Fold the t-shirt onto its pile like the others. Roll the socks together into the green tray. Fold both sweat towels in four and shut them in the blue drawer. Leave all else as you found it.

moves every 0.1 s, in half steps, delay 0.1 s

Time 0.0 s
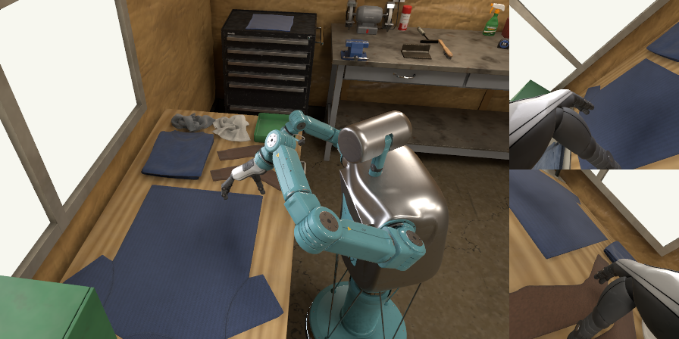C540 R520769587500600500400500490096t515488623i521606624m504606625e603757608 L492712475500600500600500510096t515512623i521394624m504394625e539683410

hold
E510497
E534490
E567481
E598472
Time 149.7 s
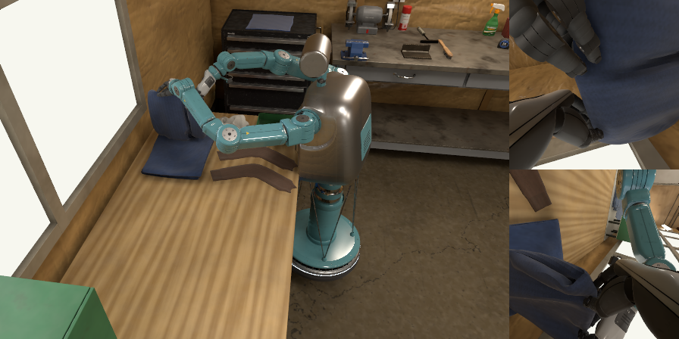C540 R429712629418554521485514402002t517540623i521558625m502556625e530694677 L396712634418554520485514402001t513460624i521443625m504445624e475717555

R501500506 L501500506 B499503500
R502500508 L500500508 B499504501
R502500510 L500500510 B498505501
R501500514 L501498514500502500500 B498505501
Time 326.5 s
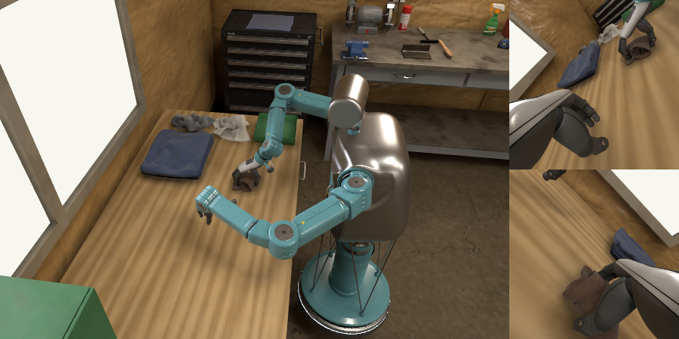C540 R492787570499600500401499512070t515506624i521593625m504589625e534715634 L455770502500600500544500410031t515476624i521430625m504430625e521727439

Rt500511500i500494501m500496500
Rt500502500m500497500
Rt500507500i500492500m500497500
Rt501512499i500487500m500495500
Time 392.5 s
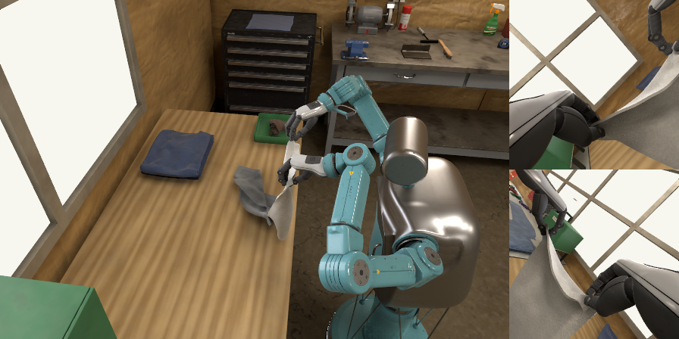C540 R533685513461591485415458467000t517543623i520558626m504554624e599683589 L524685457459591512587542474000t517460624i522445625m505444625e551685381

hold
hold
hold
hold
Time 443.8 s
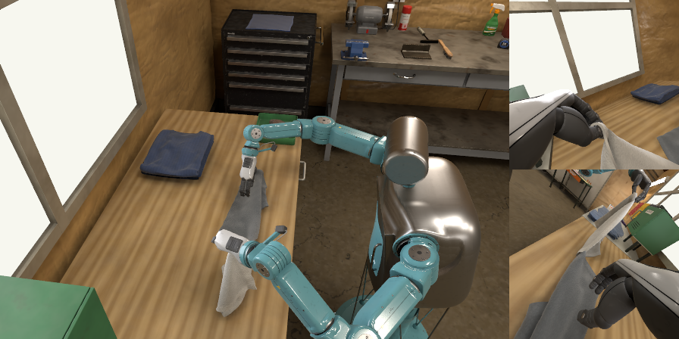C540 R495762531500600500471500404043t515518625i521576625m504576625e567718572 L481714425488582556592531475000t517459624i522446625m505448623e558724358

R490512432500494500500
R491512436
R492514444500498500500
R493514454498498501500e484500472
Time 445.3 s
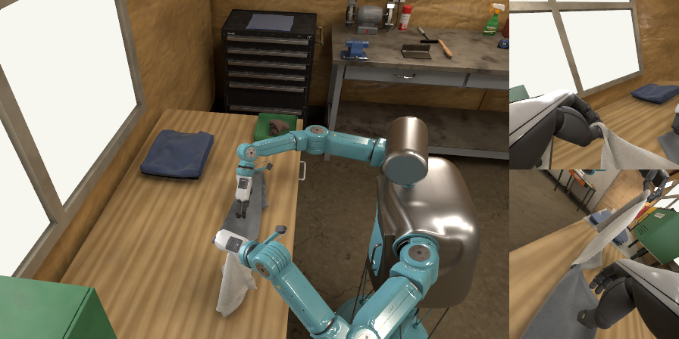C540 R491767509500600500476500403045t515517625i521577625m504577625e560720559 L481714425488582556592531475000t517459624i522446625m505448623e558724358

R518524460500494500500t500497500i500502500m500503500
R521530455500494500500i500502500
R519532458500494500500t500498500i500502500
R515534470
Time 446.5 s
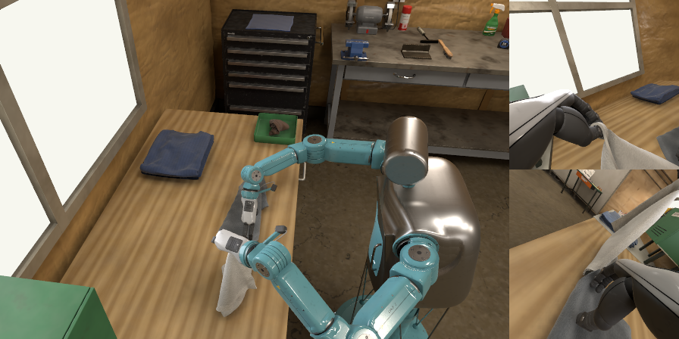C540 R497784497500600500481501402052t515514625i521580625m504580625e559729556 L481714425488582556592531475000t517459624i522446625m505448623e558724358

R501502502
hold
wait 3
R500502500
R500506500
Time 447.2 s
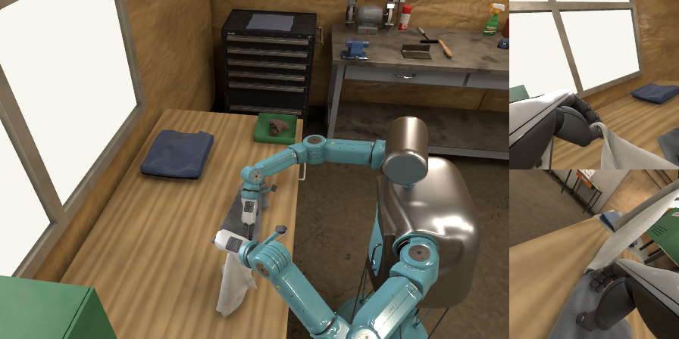C540 R497784497500600500481500402052t515514625i521580625m504580625e560730556 L481714425488582556592531475000t517459624i522446625m505448623e558724358

R500508500i499500500
R500508500
R500508500
R500508500
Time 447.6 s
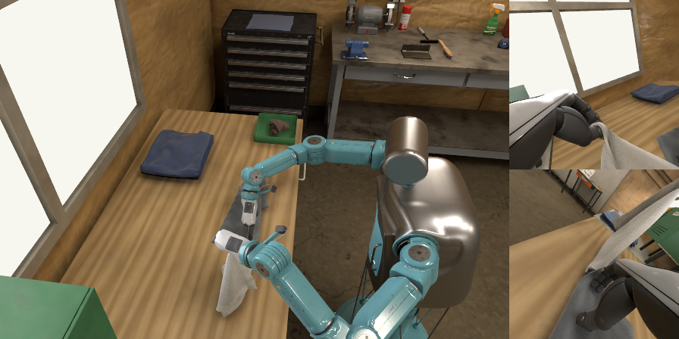C540 R497786497500600500481500402052t515513625i521580625m504580625e560730556 L481714425488582556592531475000t517459624i522446625m505448623e558724358

R500508500
Ri501500500
R500508500t500504500i501498500m500499500
Rt501511499i500493499m500496499
Rt501518498i500489499m501494499
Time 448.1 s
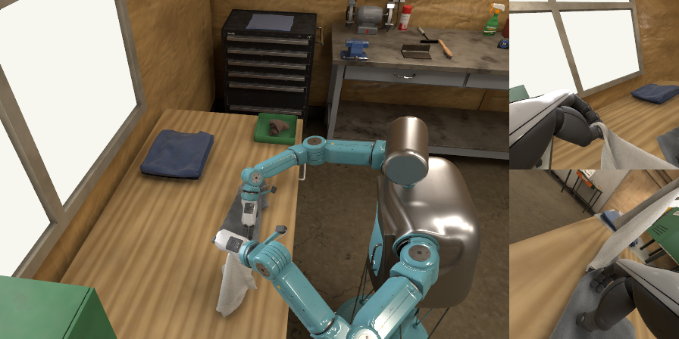C540 R497786497500600501481501402051t515513624i521580625m504580625e560731555 L481714425488582556592531475000t517459624i522446625m505448623e558724358

Rt501519497i500489499m500494499
Rt501516497i500491499m500494499
Rt501507499m500495500
Rt500501500i500498500
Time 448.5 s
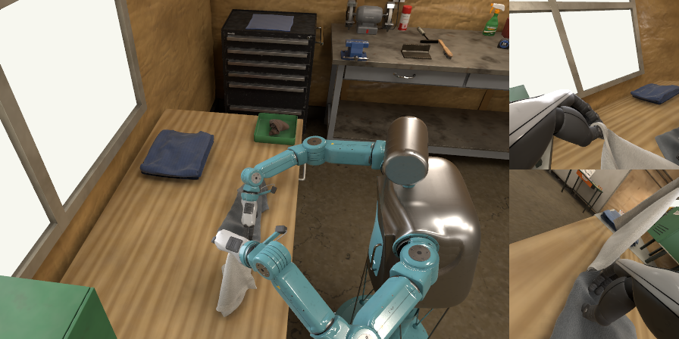C540 R497786497500600501481501402024t516531622i521568624m504572624e560731555 L481714425488582556592531475000t517459624i522446625m505448623e558725358

R500506500t500494502i500503501m500501501
Rt499489502i500507501m500504501
Rt499487502i500507501
Rt499486502i500506501m500504501
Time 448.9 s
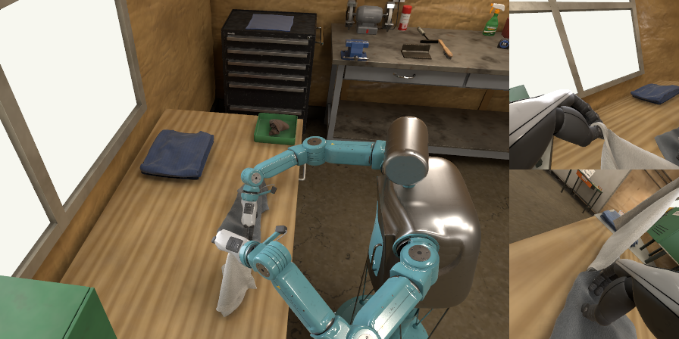C540 R497786497500600500481500402029t516528623i521571625m504573625e560731555 L481714425488582556592531475000t517459624i522446625m505448623e558724358

Rt500487501i500504500
Rt500489501i500503500
Rt500490501m500501500
R501510502t500501501i500498500m500499500
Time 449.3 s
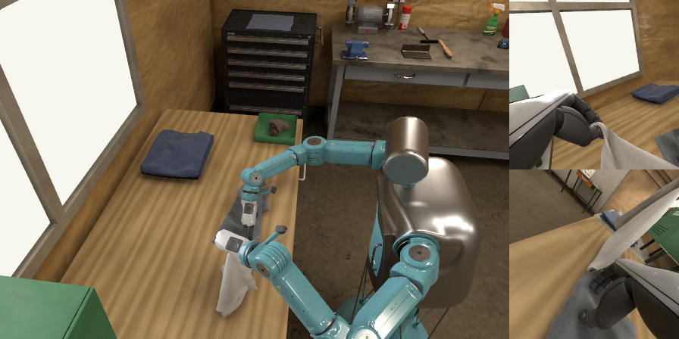C540 R497786497500600500481500402042t515519624i521576625m504576626e560731555 L481714425488582556592531475000t517459624i522446625m505448623e558724358

Rt501512499i500493499m500496499
Rt502522496i500487498m500492498
Rt502526493i500485496m500491497
R502508499t502522494i499487497m500492498
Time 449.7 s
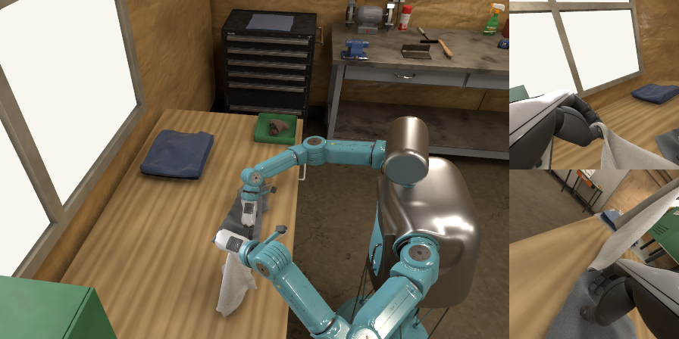C540 R497786497500600501481501402023t516531623i521567624m504571624e560731555 L481714425488582556592531475000t517459624i522446625m505448623e558724358

Rt500508498i500494499m500495500
Rt500501501i500498501m500498501
R500506500t500493502i500502501m500501501
R501508502t499486504i500507502m500504501
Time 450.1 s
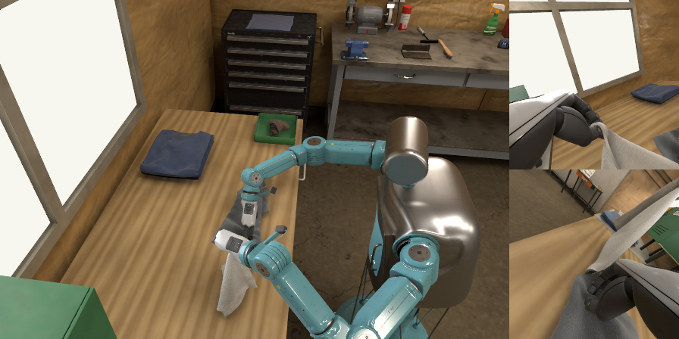C540 R497787497500600500481500402008t516541620i521562624m504565624e560731555 L481714425488582556592531475000t517459624i522446625m505448623e558725358

Rt499484504i500508502
Rt499484504i500508502m500504502
Rt499484503m500503501
Rt499485502i500504500
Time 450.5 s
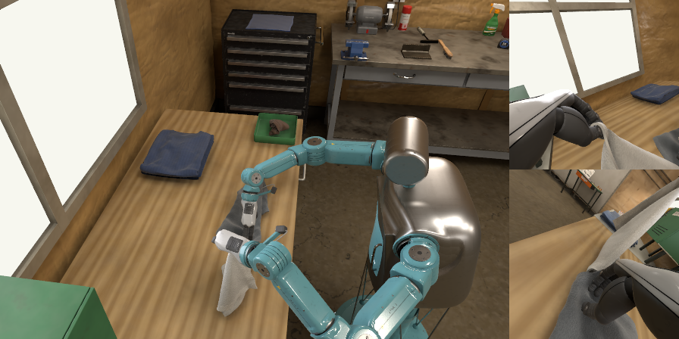C540 R497786496500600500481500402025t516530623i521570626m504570625e560731555 L481714425488582556592531475000t517459624i522446625m505448623e558724358

Rt499486501
Rt499490501i501499500m500498500
Rt500502500i500496499
R501510504t501515498i500490498m500495499
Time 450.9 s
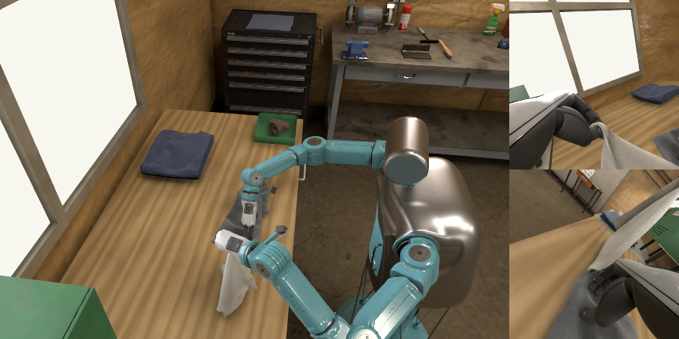C540 R497786496500600500481500402033t515523624i521571626m504570626e560731555 L481714425488582556592531475000t517459624i522446625m505448623e558724358

Rt502526492i499484495m500492497
Rt504536486i499478493m501489496
Rt503525490i499484495
Rt503516493
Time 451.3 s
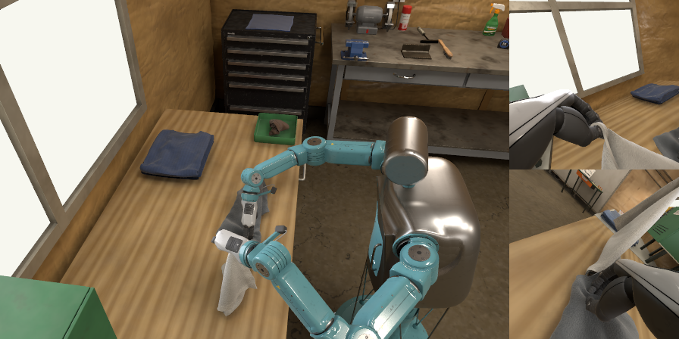C540 R497787497500600500481501402003t515543619i521559623m504563623e560731555 L481714425488582556592531475000t517459624i522446625m505448623e558725358

Rt502513495i500489497
R501508502t502509498i500491498m500496500
Rt501503500i500494499m500498501
R501510502t500501501i500496500
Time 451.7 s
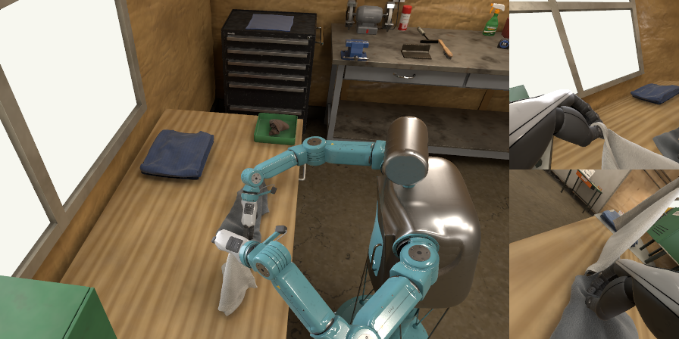C540 R497787497500600500481500402003t516543621i521560624m505561623e560731555 L481714425488582556592531475000t517459624i522446625m505448623e558725358

R501510502t500499501i500497500
Rt500498501
Rt500495502i499500500m500500501
R501510504t500492502i500501500
Rt499491502i500502501
R501510504t500495501i500501500m500501500
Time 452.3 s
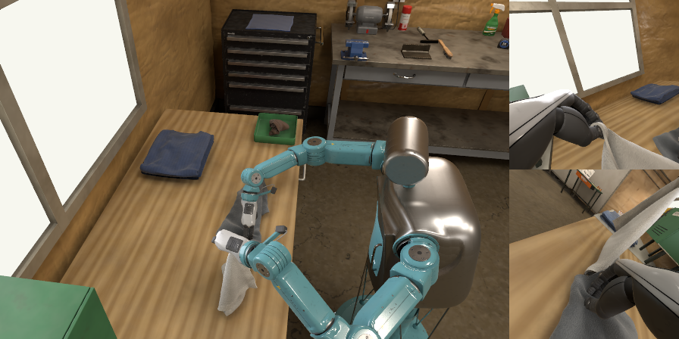C540 R497786496500600500481500402006t516540623i521560625m505561625e560731555 L481714425488582556592531475000t517459624i522446625m505448623e558725358

Rt500502500i500496499m500499499
Rt501509497i500492497m500496498
R501508504t502516495i499487496m500494498
Rt503525488i499481492m500491496
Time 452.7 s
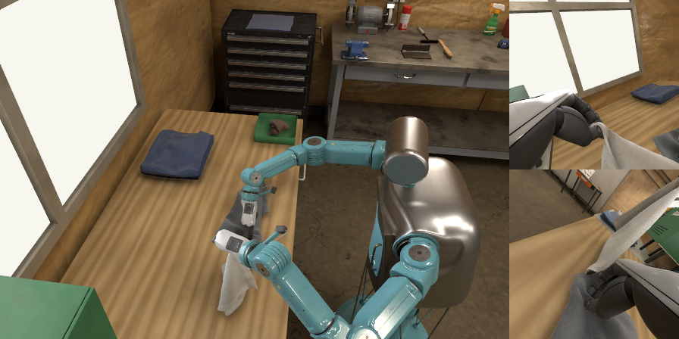C540 R497787497500600500481500402004t516541622i521560625m505559624e560731555 L481714425488582556592531475000t517459624i522446625m505448623e558724358

Rt504528485i499479490m500491496
Rt504529484i499477490m500490496
R502508499t504529484
R502510499i497477489
Rt504530483i498476489m501489495
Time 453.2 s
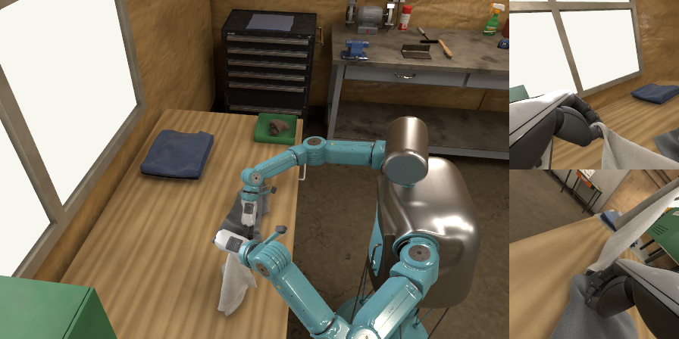C540 R497787497500600500481500402001t516543622i521559625m504558624e560731555 L481714425488582556592531475000t517459624i522446625m505448623e558725358

R501508502
Rt504531483
R503510501t504531483
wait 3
L499496498
L499492498
L499488496
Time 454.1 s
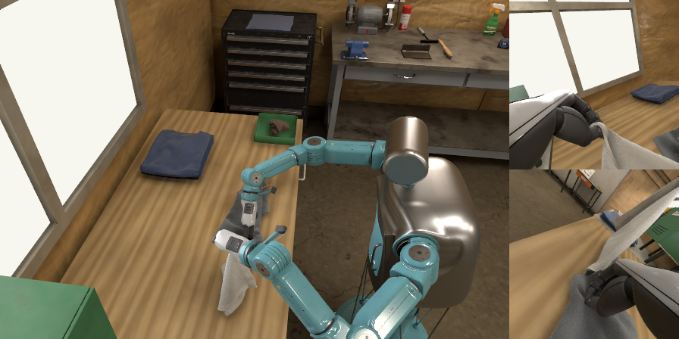C540 R497787497500600500481500402000t516543622i522559625m504558624e560731555 L481714425488582556592531475000t517459624i522446625m505448623e558724358

L499488496
L501488496
L501486496
L501486496
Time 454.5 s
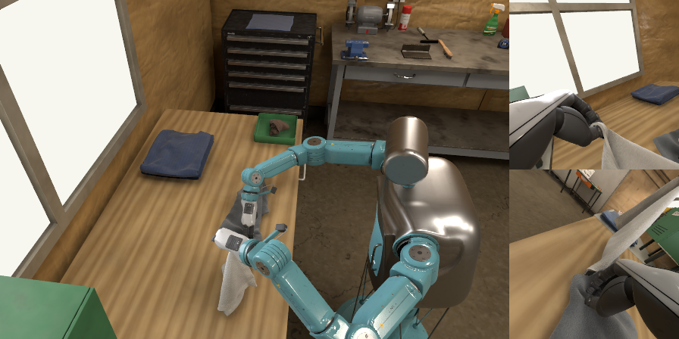C540 R497787497500600500481500402000t516543622i522559625m504558624e560731555 L481712424488582556592531475000t517459624i522446625m505448623e557724358

Ri497475488 L498486494502500499500
L498486494
L500484494
L500484494
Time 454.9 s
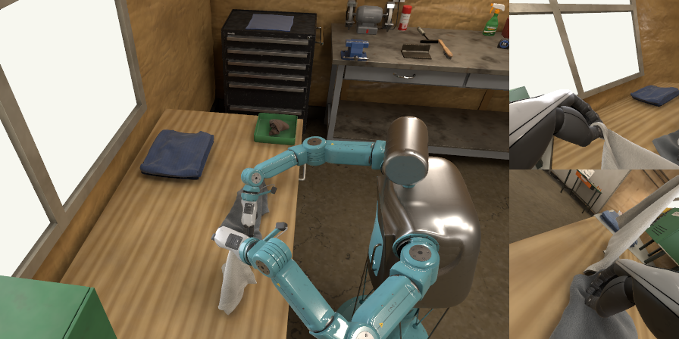C540 R497786496500600500481500402001t516543622i522559625m504558624e560731555 L481710424489582557592531475000t517459624i522446625m505448623e557723359

L500484494
L499482492503498501500
L499482492
L499482492
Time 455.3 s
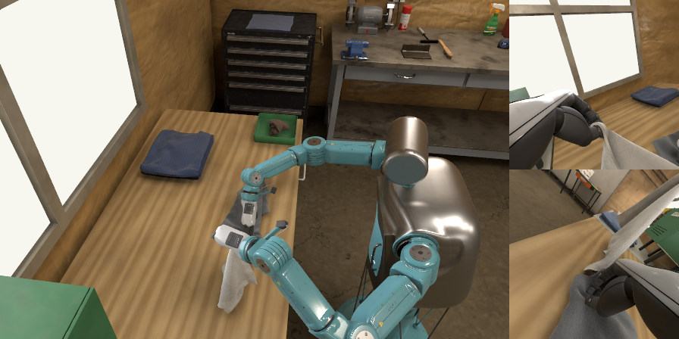C540 R497786496500600499481499402001t516543622i522560625m504558624e560731555 L482707424489581557592531475000t517459624i522446625m505448623e557722359

L499480492
L499478492
L499478490
L499478490503500501500
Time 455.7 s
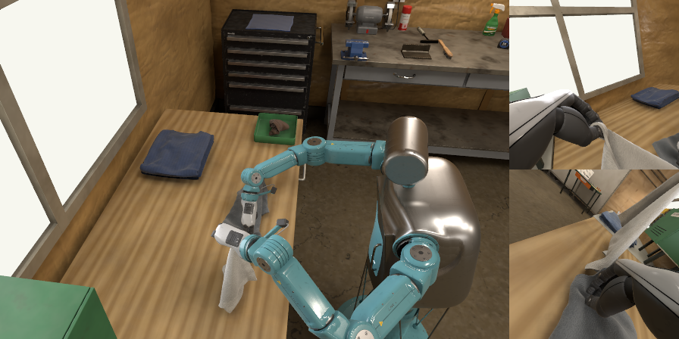C540 R496786496500600499480499402001t516543622i522560625m504558624e560731555 L482705423489581557592530475000t517459624i522446625m505448623e556721359

L499478490
L499476490
L500476487
L500474487
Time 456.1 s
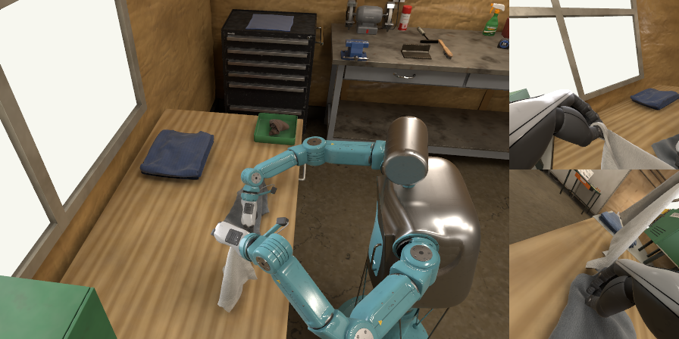C540 R496786496500600498480498402001t516544622i521561625m504558624e560731555 L482703423489581558592530475000t517459624i522446625m505449623e556720360

L499474485503498501500
Rm500489495 L498472488
L500472487
L499472485
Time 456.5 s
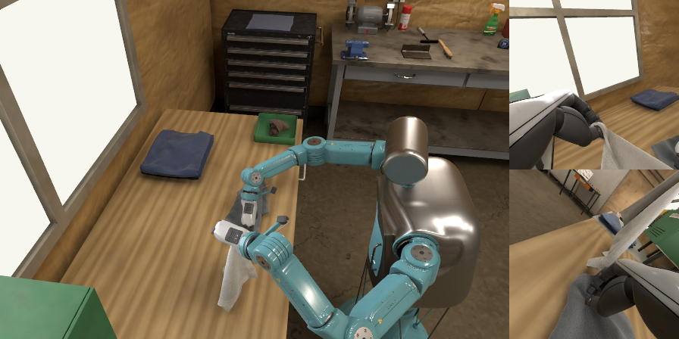C540 R496785495500600498480498402001t516544622i521562626m504558624e560731555 L482701422490580559592530475000t517459624i522446625m505449623e555719360

R500500500500500500500i498472487m501489495 L500500500500500500500
hold
hold
Rt504531482
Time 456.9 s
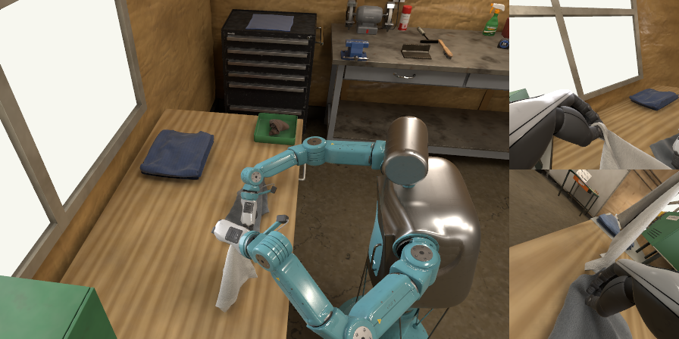C540 R496784494500600496480496402001t516544622i522561626m505557624e560731555 L482702423491581558592529474000t517459624i522446625m505449623e555719361

hold
hold
hold
hold
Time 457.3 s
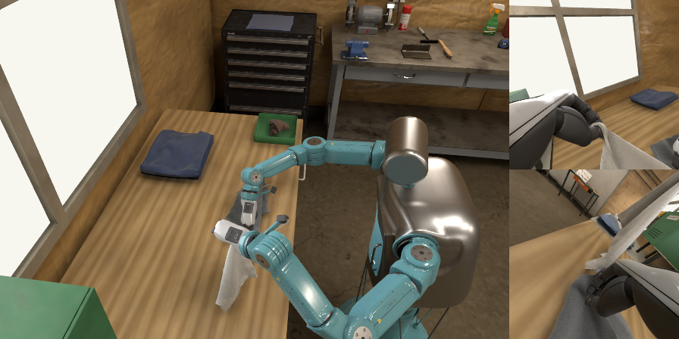C540 R496784494500600496480496402001t516544622i522561626m505557624e560731555 L482702423491581558592529474000t517459624i522446625m505449623e555719361

hold
hold
hold
hold
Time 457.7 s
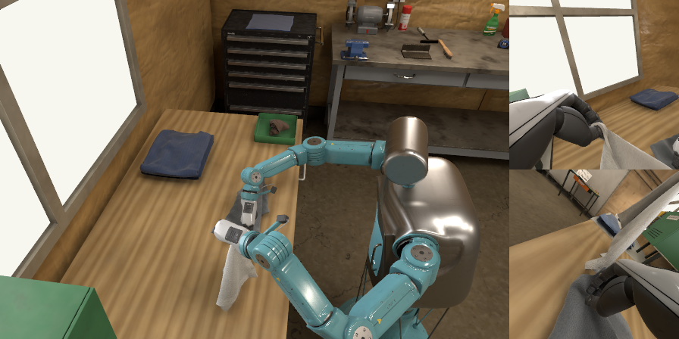C540 R496784494500600496480496402001t516544622i522561626m505557624e560731555 L482702423491581558592529474000t517459624i522446625m505449623e555719361

hold
hold
hold
hold
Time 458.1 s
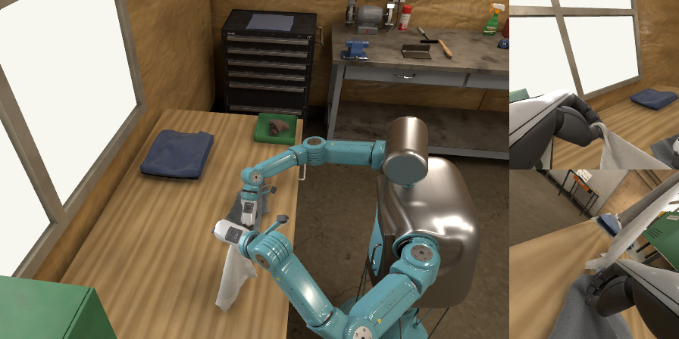C540 R496784494500600496480496402001t516544622i522561626m505557624e560731555 L482702423491581558592529474000t517459624i522446625m505449623e555719361

hold
hold
L499488492
L498484488
L497482486
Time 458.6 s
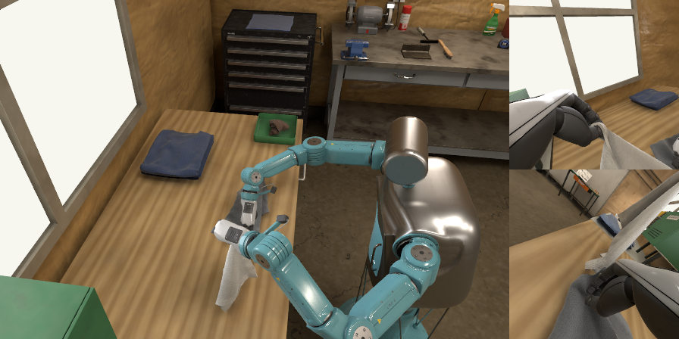C540 R496784494500600496480496402001t516544622i522561626m505557624e560731555 L482702423491581558592529474000t517459624i522446625m505449623e555719361

L497482486
L497480486
L497478484
L499478484
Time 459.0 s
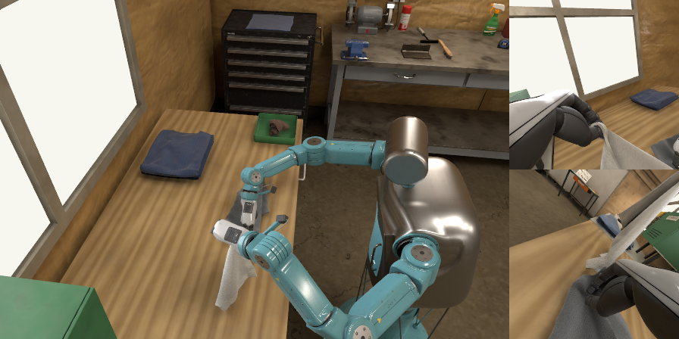C540 R496784494499600496480496402001t516544622i522562626m505557624e560731555 L482700422491581558592529474000t517459624i522446625m505449623e555718361

L499478484
hold
L498482488
hold
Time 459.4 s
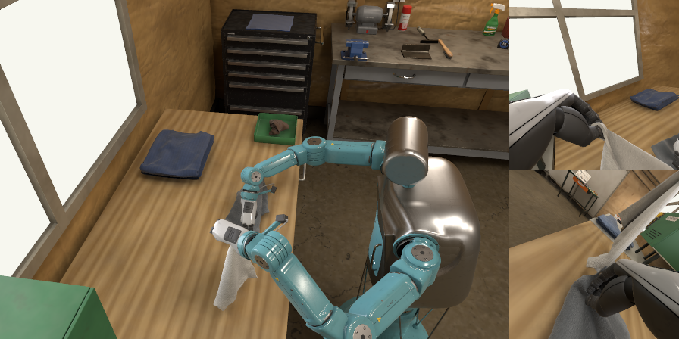C540 R496783494499600495480495402001t516544622i522562626m505557624e559731555 L482699421491581558592529474000t517459624i522446625m505449623e554718361

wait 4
L499482485
L499478484
L498476482
L499476484
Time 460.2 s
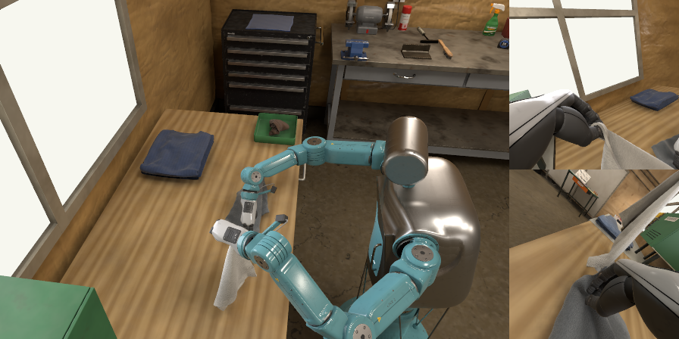C540 R496783493499600495480495402001t516544622i522562626m505557624e559731555 L482698420491581558592529474000t517459624i522446625m505449623e554717361

L498476482
L498474482
L497472480
L497472480
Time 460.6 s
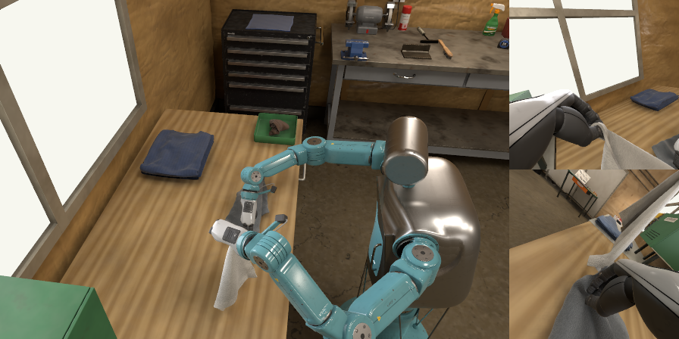C540 R496783493499600494480494402001t516544622i522563626m505557624e559731555 L481697419492581558592528474000t517459624i522446625m505449623e554717362

L497472480
L497472480
hold
Ri498470487
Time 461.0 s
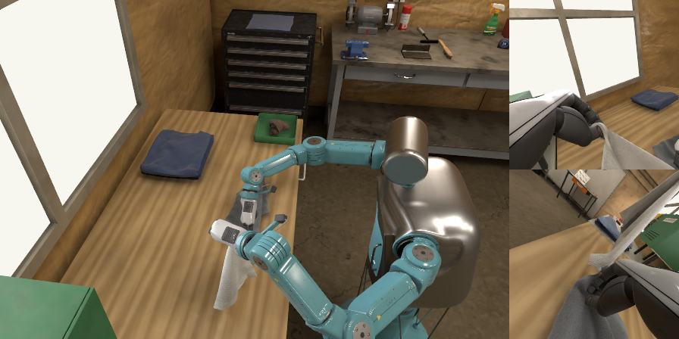C540 R496782493499600494480494402001t516544622i522563626m505557624e559731555 L481696418492581558592528474000t517459624i522446625m505449623e554716362

hold
hold
hold
Ri499468486m500488494
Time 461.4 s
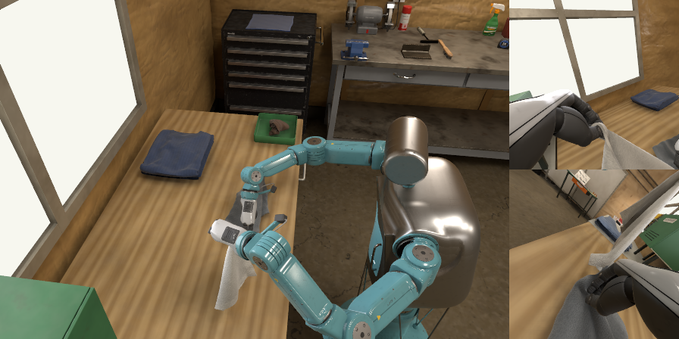C540 R496782493499600494480494402000t516546622i521565626m505558624e559731555 L481696418492581558592528474000t517459624i522446625m505449623e554716362

hold
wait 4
L500480487
R504524518510502499500 L501484491
R504522518510504499500 L502492499
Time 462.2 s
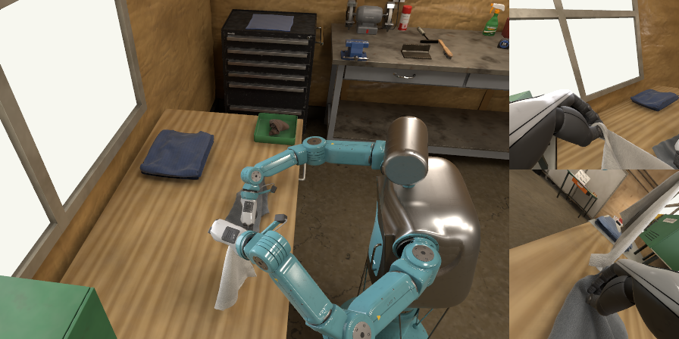C540 R496782493499600494480494402000t516546622i520565626m505558624e559731555 L481696418492581558592528474000t517459624i522446625m505449623e554716362

R504520518508506499500 L504500505
R503516516508508497500 L504506511
R504510513508510497500 L505510515
R504506511508512499500 L504510513
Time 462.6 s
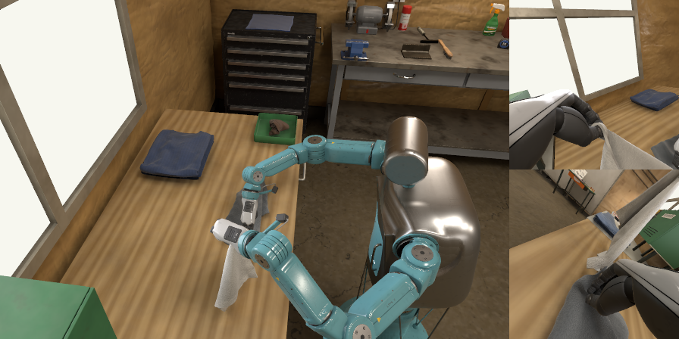C540 R496783494499600496475496403000t516546622i520564626m504558624e560730557 L482699422491581558592529474000t517459624i522446625m505449623e554718361

R503504509506514500500 L505506509
R503500508504516501500 L504502505
R500498506504516499500 L503498501
R499496504504518499500 L502496499
